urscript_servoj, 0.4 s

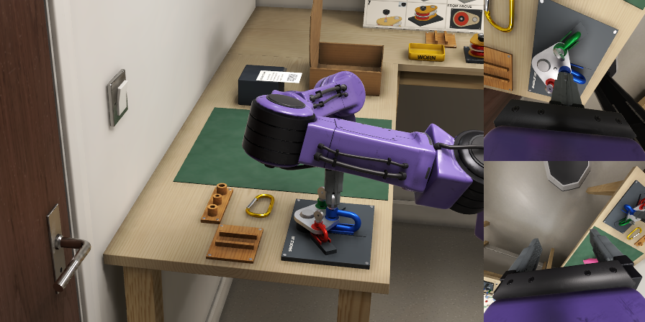R joints 150 37 73 110 101 117 -151, 344 -99 352, 0 0 -100, 0 100 0, 94. L joints 121 63 55 123 -55 -93 -128, 420 244 85, 0 1 -100, -51 -86 -1, 4. Torso joints 762. Camera -700 1032 839, 79 -42 -45, -47 -88 0
servoj([2.6167, 0.6482, 1.2667, 1.9223, 1.7669, 2.0402, -2.6408]) # right
rq_move(0) # right
servoj([2.1176, 1.1068, 0.9629, 2.1548, -0.9518, -1.6204, -2.2353]) # left
rq_move(244) # left
set_torso([0.762])

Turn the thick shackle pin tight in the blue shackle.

servoj([2.6158, 0.6485, 1.2667, 1.9236, 1.7670, 2.0389, -2.6395]) # right
servoj([2.0769, 1.1168, 1.0032, 2.1508, -0.9520, -1.6393, -2.5270]) # left
rq_move(176) # left
